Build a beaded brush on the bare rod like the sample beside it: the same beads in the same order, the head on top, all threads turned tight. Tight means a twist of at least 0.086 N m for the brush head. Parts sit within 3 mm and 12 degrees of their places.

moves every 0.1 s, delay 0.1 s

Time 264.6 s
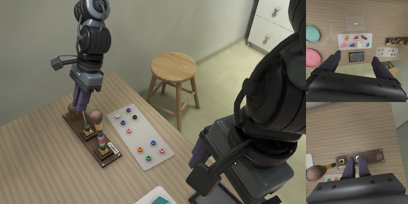C546 R447656397469591475438500578016e480552481 L526601303484599505456488589094e607512301

R501518500
R500523500
R500528500
R500528500
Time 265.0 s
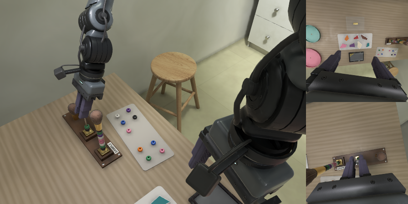C546 R447665397469592475438500578016e483556478 L526601303484599505456488589094e607512301

R500526500
R500520500
R500513500500500500514
R500506501
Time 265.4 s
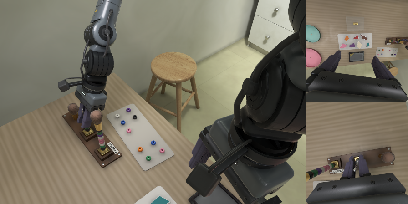C546 R447675397469591474438500578016e486562473 L526601303484599505456488589094e607512301

R500502500
hold
hold
hold
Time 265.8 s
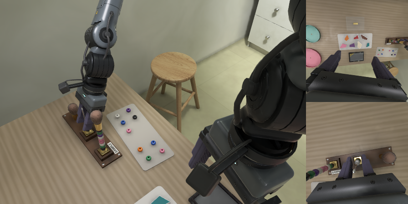C546 R447676397469592475438500578030e486563472 L526601303484599505456488589094e607512301

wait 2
R509497507
R519494514e505494519
R530494516
R538496511500500501500
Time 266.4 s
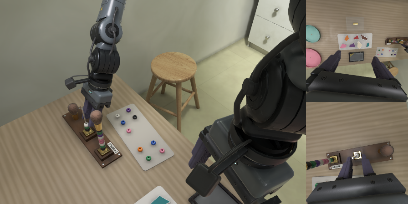C546 R453675401469592475438500578030e487561476 L526601303484599505456488589094e607512301

R545500502
R548504497499500501500
R541505495
R531506497
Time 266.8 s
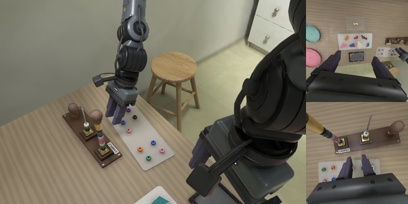C546 R472675402468591474438500578030e492561481 L526601303484599505456488589094e607512301

R518510497
R510515498
R506517500
R504515501
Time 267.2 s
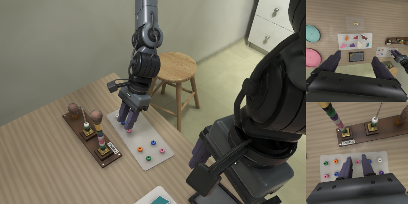C546 R480680401467591474438500578030e496565479 L526601303484599505456488589094e607512301

R501509500
hold
hold
hold
R500500501
